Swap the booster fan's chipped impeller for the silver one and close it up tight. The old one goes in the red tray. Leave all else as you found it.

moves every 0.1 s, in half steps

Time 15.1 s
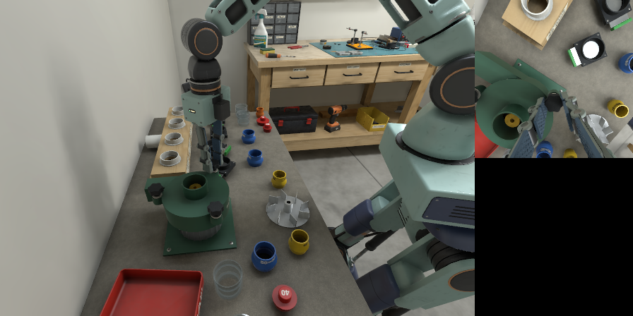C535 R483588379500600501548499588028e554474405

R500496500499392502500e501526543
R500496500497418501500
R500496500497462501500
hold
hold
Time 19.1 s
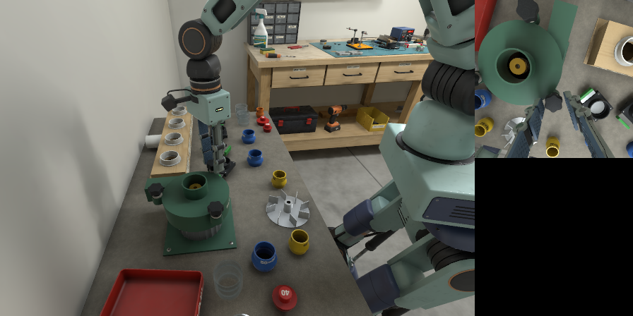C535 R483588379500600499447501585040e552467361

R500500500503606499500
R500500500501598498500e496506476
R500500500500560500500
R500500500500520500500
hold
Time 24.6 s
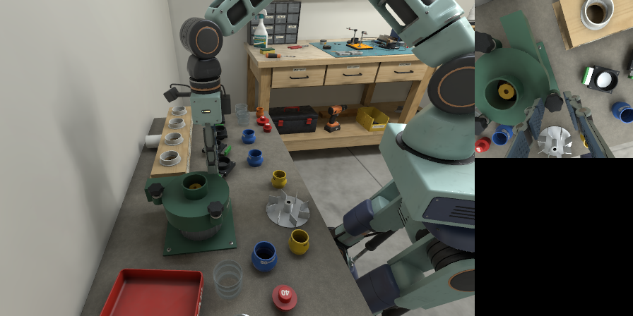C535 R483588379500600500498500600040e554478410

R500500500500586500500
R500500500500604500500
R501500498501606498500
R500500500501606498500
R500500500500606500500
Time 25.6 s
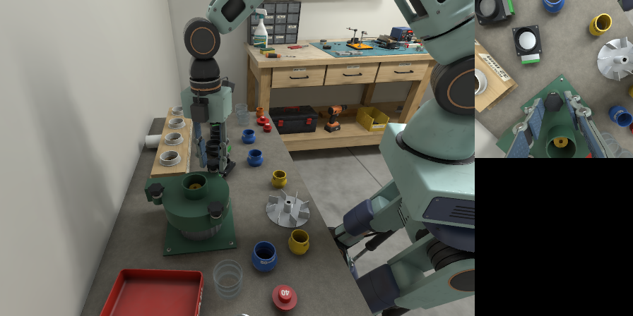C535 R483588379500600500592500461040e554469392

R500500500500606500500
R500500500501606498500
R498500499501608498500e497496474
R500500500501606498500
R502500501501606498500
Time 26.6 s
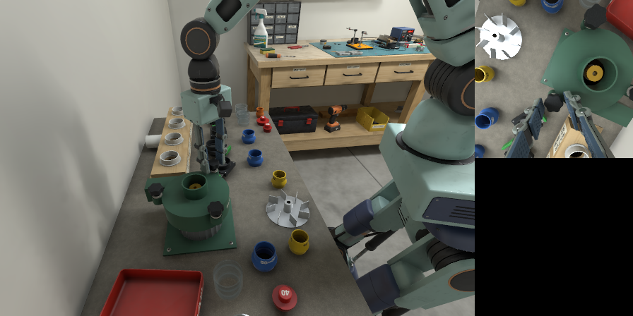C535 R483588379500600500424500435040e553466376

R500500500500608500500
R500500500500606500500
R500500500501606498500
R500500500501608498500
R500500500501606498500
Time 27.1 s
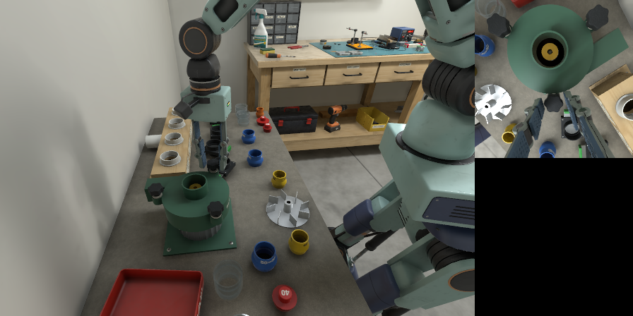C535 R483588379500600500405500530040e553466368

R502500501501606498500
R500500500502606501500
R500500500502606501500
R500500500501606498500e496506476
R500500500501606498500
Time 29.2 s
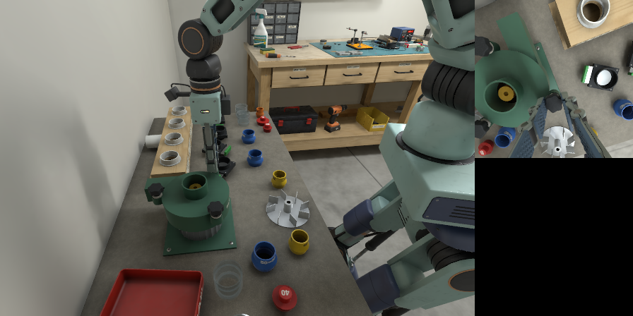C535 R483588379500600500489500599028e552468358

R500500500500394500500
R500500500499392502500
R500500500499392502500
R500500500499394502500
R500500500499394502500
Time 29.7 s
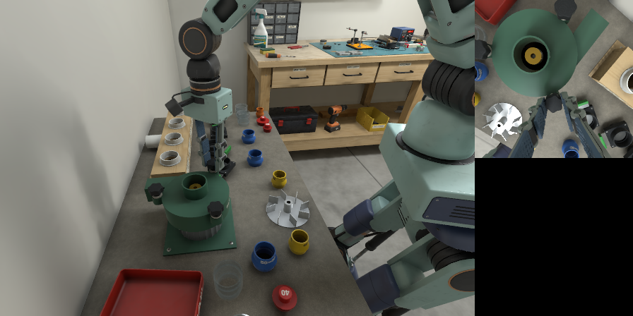C535 R483588379500600500410500543028e552466366

R500500500499394502500
R500500500499394502500
R500500500499392502500
R500500500499392502500
R500500500499394502500
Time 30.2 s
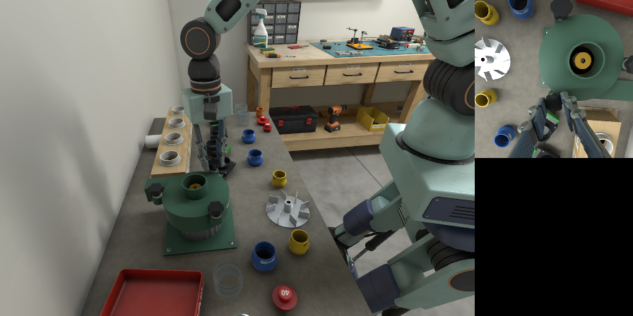C535 R483588379500600500416500446028e553466373

R500500500497394501500
R500500500498394499500
R500500500499392502500
R500500500499392502500e503504539
R500500500498394499500
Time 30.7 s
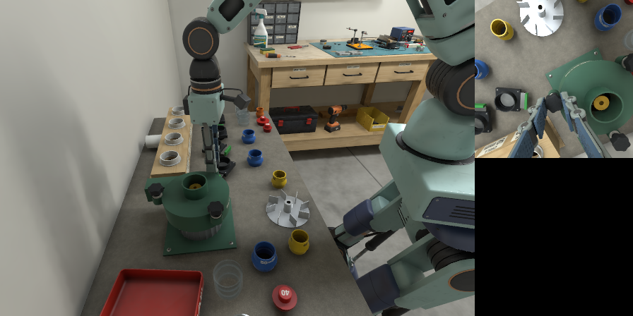C535 R483588379500600501502501400028e554466382

R500500500498394499500
R500500500497394501500
R500500500497394501500
R500500500497392501500
R500500500500392500500
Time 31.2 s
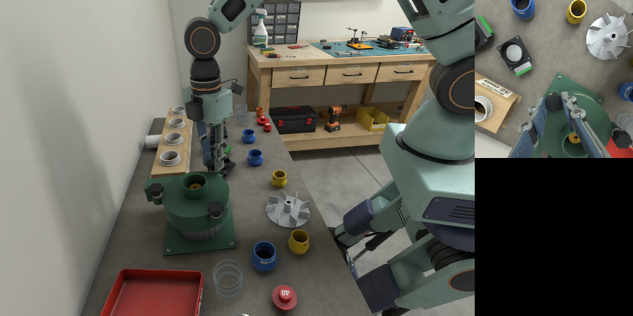C535 R483588379500600500585500448028e554468391

R501500498500394500500
R501500498498394499500
R501500498497394501500
R501500498499392502500
R501500498499394502500
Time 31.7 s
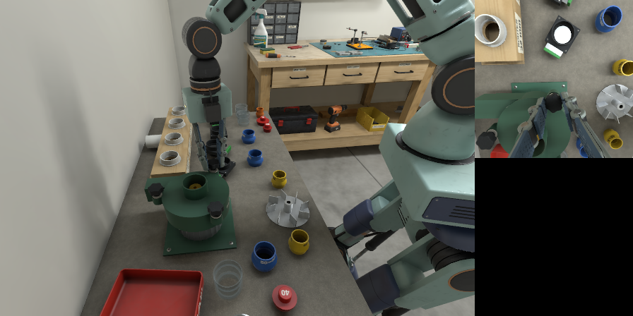C535 R483588379500600501589500545028e554471399

R501500498497394501500
R500500500497394501500
R501500498497392501500
R501500498497392501500
R500500500497416501500
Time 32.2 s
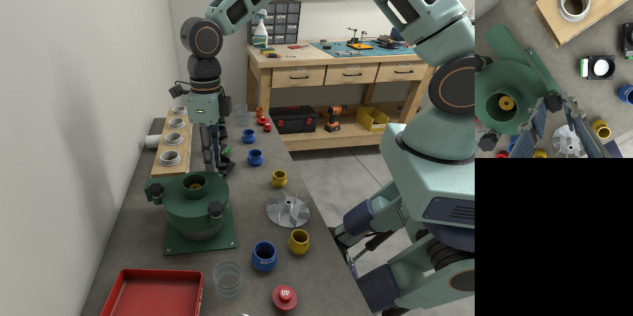C535 R483588379500600501509499600028e554476409

R500500500497460501500
hold
hold
R500500500498500499511
hold
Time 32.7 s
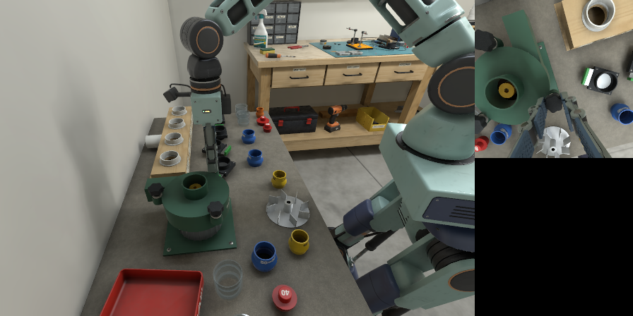C535 R483588379500600501491499600029e554478410

hold
hold
R500500500500508500500
R500500500500546500500e502492492
R501500498500586500500
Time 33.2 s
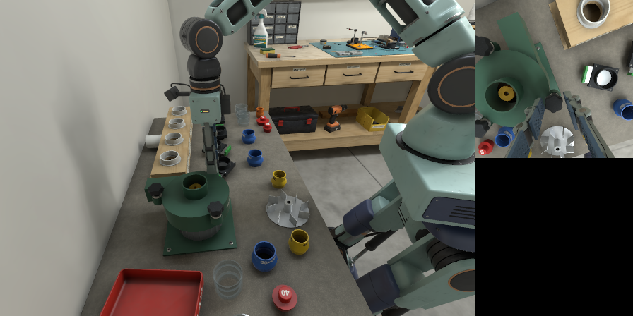C535 R483588379500600500506500600039e554477410

R501500498500604500500
R500500500501606498500
R499500502501606498500
R500500500500608500500
R500498500500608500500
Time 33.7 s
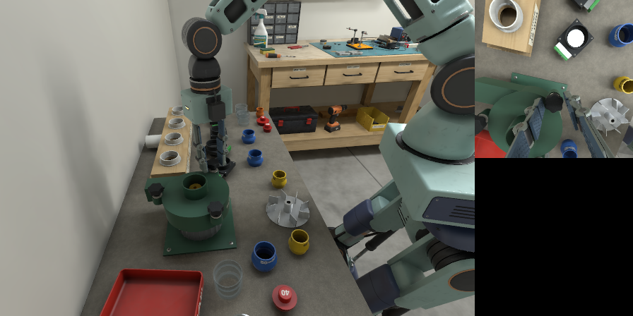C535 R483588379500600500587500549039e554471400

R500498500501606498500
R500500500501606498500
R500500500501606498500
R500500500501606498500
R500500500500606500500
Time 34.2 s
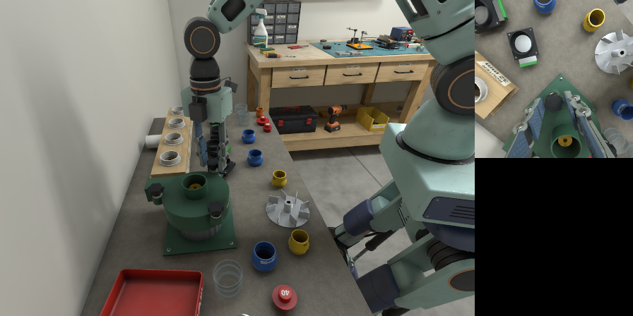C535 R483588379500600500588500452039e554468391

R500500500500606500500
R500500500501606498500e499496475
R498500499501606498500
R500500500501606498500
R500498500500608500500
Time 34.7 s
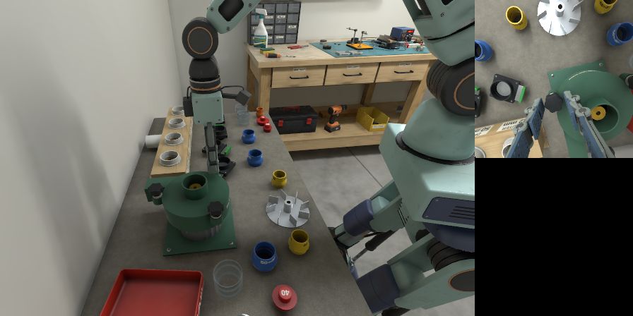C535 R483588379500600500506500400039e554466383

R500500500500608500500
R502500501501606498500
R500500500501604498500
R500500500501606498500
R500500500500606500500
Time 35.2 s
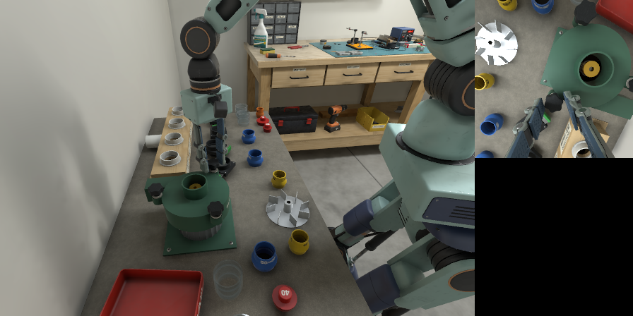C535 R483587379500600500418500443039e553466374

R500500500500606500500
R500500500501606498500
R500500500501608498500
R500500500501608498500
R502500501500606500500
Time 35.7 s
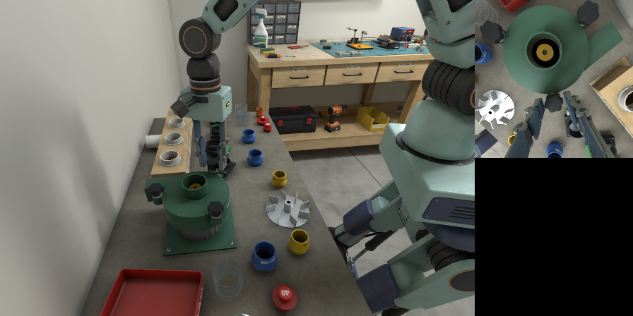C535 R483587379500600500408501540039e553466366

R500502500502604501500
R500502500503606499500
R500500500501606498500e496506476
R500498500500608500500
R500500500500598500500
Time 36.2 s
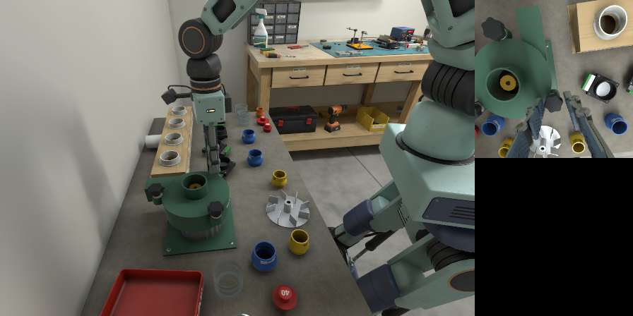C535 R483587379500600500485500599039e552467358

R501500498501562498500e494508472
hold
R499500502500502500500
hold
R500500500500500500460
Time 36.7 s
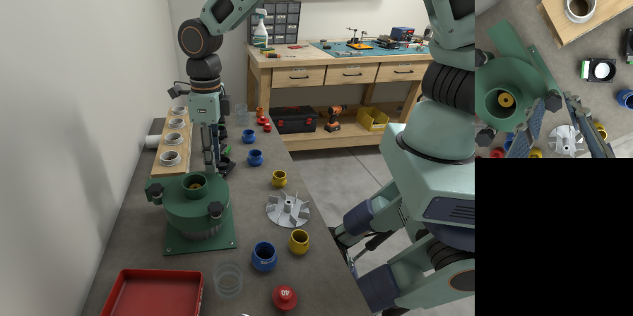C535 R483587379500600500512500599039e551468355

hold
hold
hold
hold
hold
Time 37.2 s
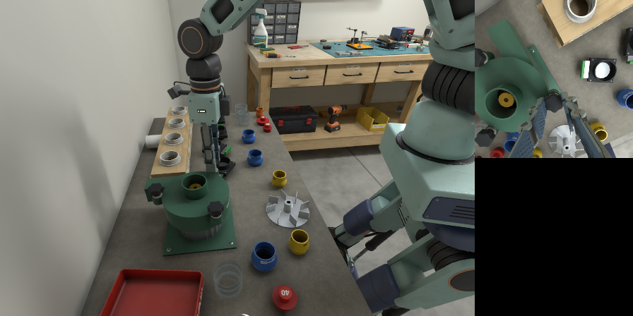C535 R483587379500600500513500599029e551468355

R500500500500492500500
R500500500500454500500
R500500500499414502500
R500500500499396502500
R500500500499392502500
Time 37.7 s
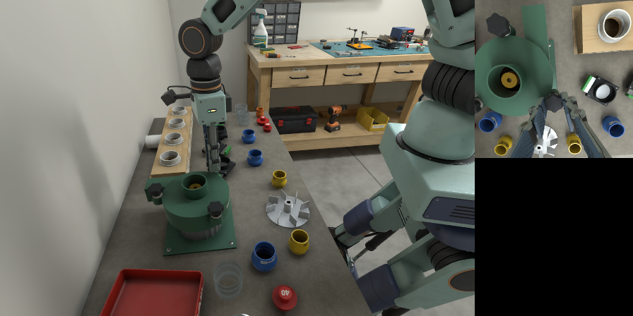C535 R483587379500600500460500592028e552467359

R500500500500394500500
R500500500500394500500
R500500500499392502500
R500500500497392501500
R500500500497394501500
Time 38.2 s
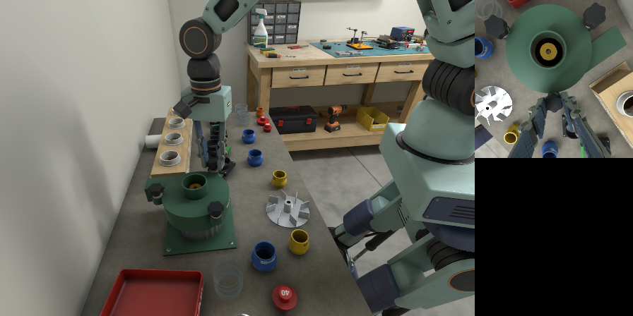C535 R483587379500600500401500514028e553466367

R500500500499394502500
R500500500500392500500
R500500500499394502500
R500500500499394502500
R500500500499394502500
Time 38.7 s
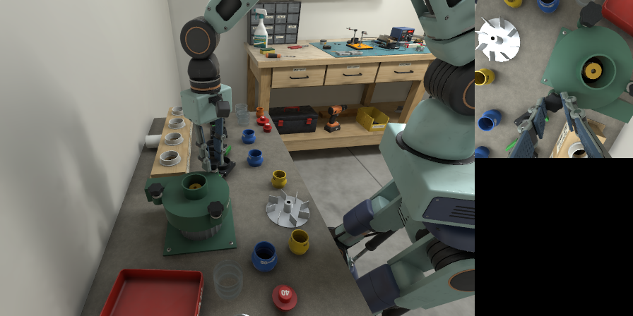C535 R483587379500600501436500423028e553465375

R500500500497394501500
R500500500497394501500
R501500498497394501500
R500500500497392501500
R500500500497394501500
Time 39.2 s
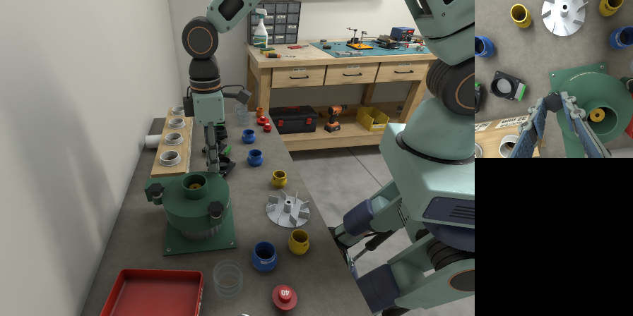C535 R483587379500600501531501405028e554466383

R500500500497394501500
R500500500497394501500
R500500500500392500500
R500500500500392500500e500512540
R500500500498394499500
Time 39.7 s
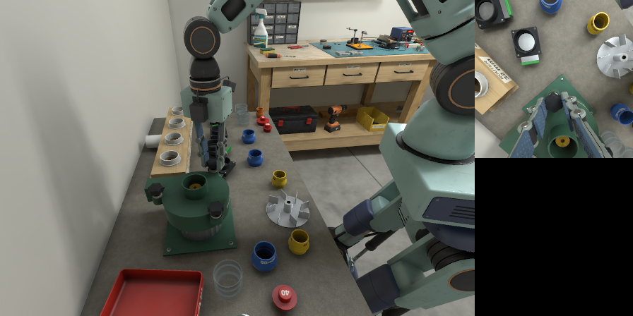C535 R483588379500600501597500477028e554468392

R500500500497394501500
R500498500499394502500
R500498500499394502500
R500496500499394502500
R500496500499394502500
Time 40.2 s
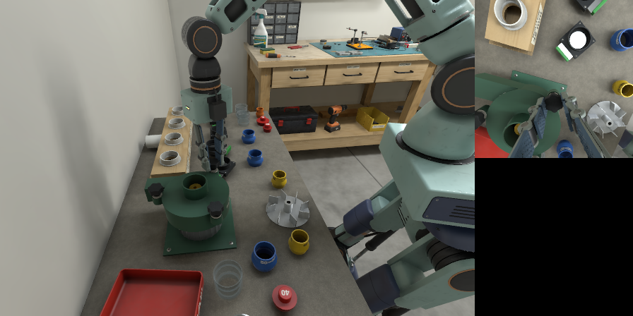C535 R483588379500600501572499570028e554472401

R500494500499392502500
R500496500500392500500
R500500500500402500500
R500500500498438499500
hold
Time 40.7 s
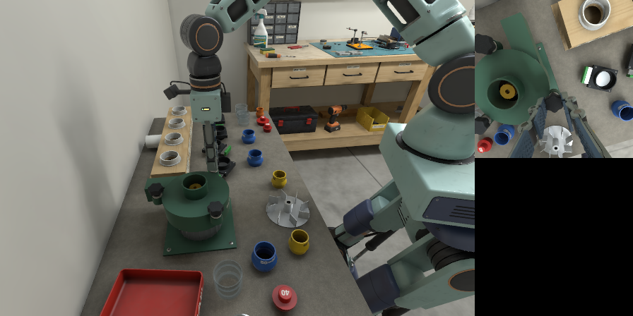C535 R483587379500600500492500600028e555477410

hold
hold
R502480496500518500500
R508460493500540500500
R518458482502568501500
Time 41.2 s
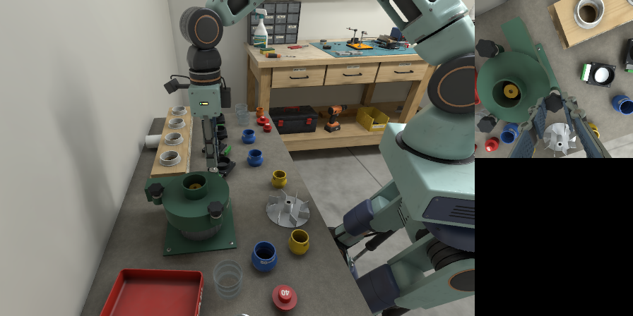C535 R483582378500600500506500600028e557473408

R527468473501592498500
R529478468501602498500
R533486465501604498500
R536492464501604498500
R538496463499606497500
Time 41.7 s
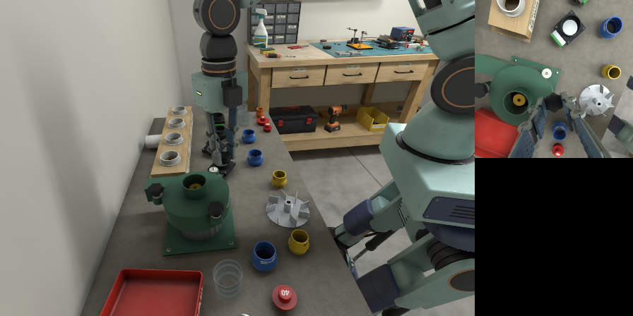C535 R492577370500600501584500555028e564462393

R536500464498606499500
R536500464500604500500
R537500462501604498500
R537500462501606498500
R537500462501604498500
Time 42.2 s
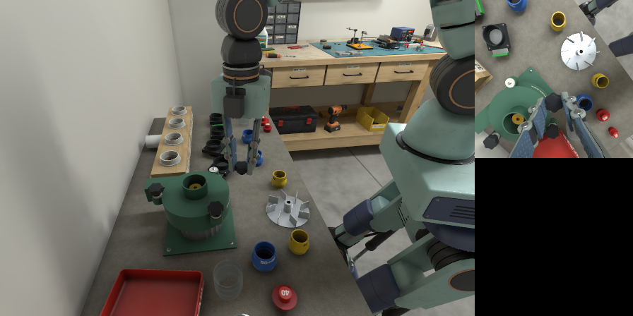C535 R502577359500600500591500459028e570456380

R538502463499604497500
R535512466499606497500
R528524471500606500500
R522536478500604500500e493504483
R517544484500604500500
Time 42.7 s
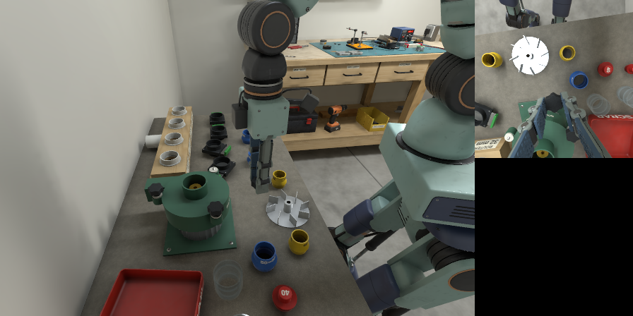C535 R511582351500600500515500401028e573454372

R512548490500604500500
R509550491500604500500
R506550492500606500500
R505552494500606500500
R504552496500604500500
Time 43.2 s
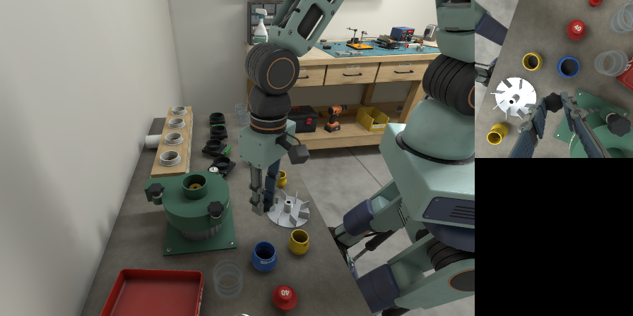C535 R513596348500600500425500434028e565458365

R504552497500600500500
R503560499500584500500
R503566499502558501500
R503564499502530501500
R501554498500510500500
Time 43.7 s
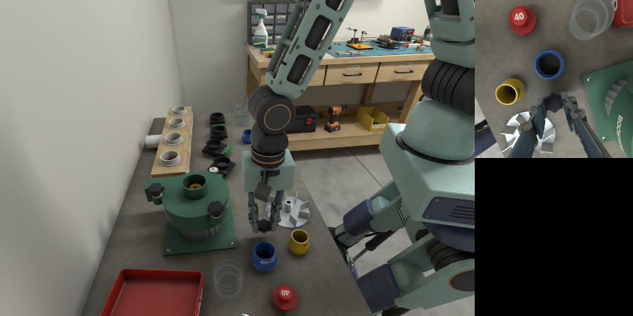C535 R514612348500600500400500493028e555465357

R500538500
R500524500
R500510500
hold
hold
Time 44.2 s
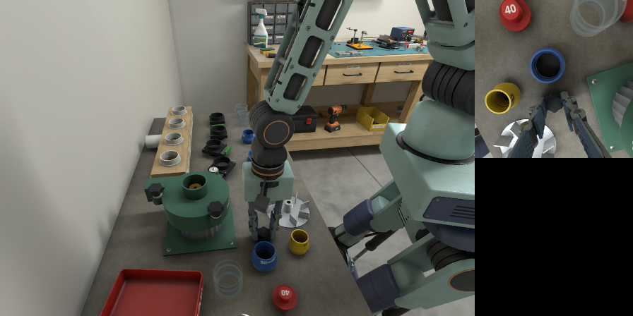C535 R514617348500600500400500494028e551469356

R500506500500500500516
hold
hold
hold
R500486500
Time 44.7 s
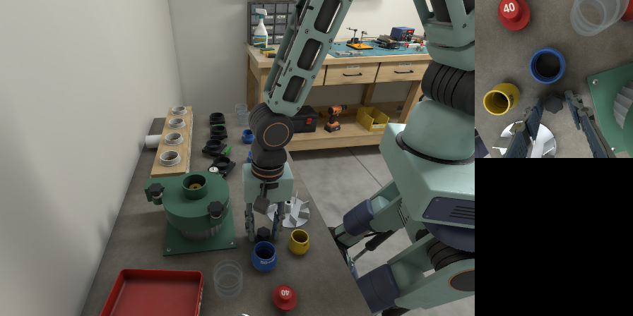C535 R514618348500600500400500494044e550469356

R500468500
R500446500500506500500
R500428500500516500500
R496416498500534500500
R495408497501556498500e564460505
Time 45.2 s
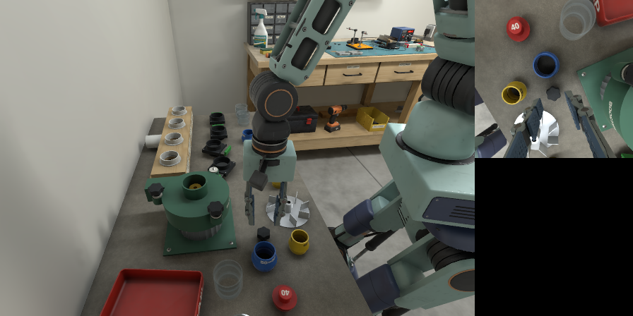C535 R513602348499600500400499508044e563460357

R487408498501568498500
R479408496501574498500
R463420488501574498500
R441444484501574498500
R425470480501574498500
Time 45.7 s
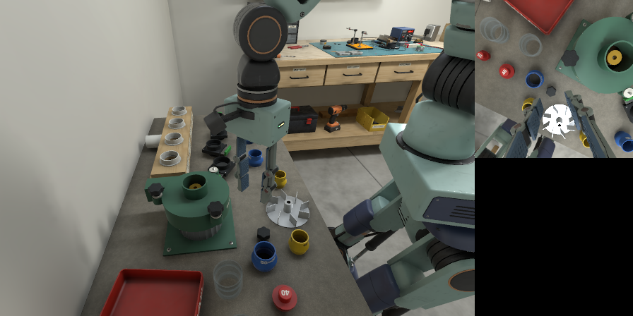C535 R505580346500600500427500568044e572455356

R417490479500576500500
R428500479500572500500
R449502486500564500500
R466502492502556501500e485522450
R482500496501532503500e498516454
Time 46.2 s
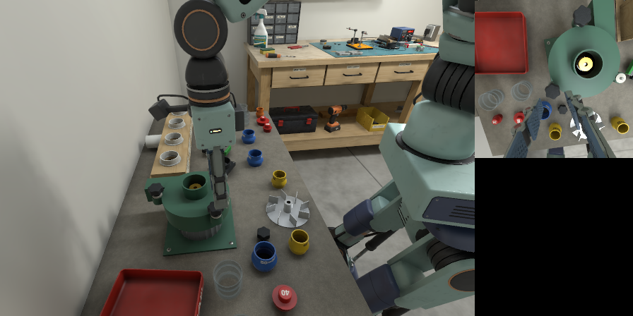C535 R489579342501600500482500598044e562463346

R493500496499510502500e503506481
hold
hold
R496520498e493508487
R494538499e484520474
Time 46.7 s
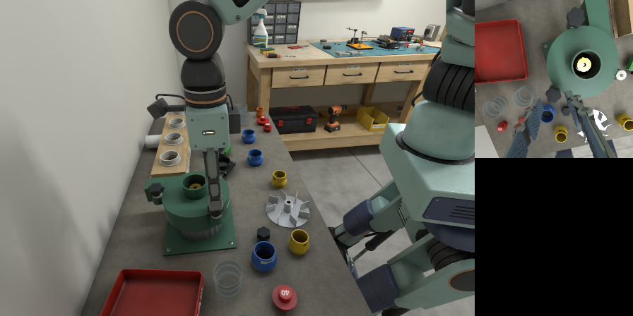C535 R488580341500600500487500599044e562464343

R494544499e483522471
R498536499e488518474
R502520501
hold
hold
